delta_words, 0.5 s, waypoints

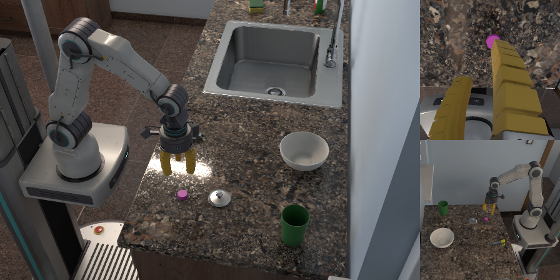R -114 1016 955, -1 100 0, 9 0 -100, 51. Camera 1132, -2 69 72, 100 2 0

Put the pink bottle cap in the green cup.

R right 3 down 94 near 10 ccw 3 close 1
